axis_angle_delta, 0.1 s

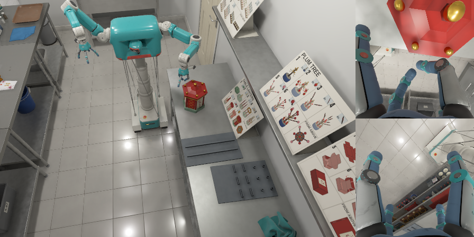R 293 -385 1284, 0 0 -100, 0 100 0, 126, tips 0 -73 123, 72 0 123, 0 72 123, -72 0 123. L 531 332 1139, 0 -1 -100, 60 80 0, 5, tips 0 13 120, 87 0 115, 0 -6 118, -87 0 115. Base. Camera 1845 53 2451, -58 10 -81, 17 98 0

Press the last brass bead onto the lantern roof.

right position: 0.0 0.0 0.0
left position: 0.0 -2.1 3.8; rotation: -0.37 0.90 -0.24 0.1; gripper: 5.0; thumb: 0.0 1.9 0.3; index: 0.9 0.0 -0.7; middle: 0.0 -2.6 0.6; ring: -0.9 0.0 -0.7
base: 0.0 0.0 0.0
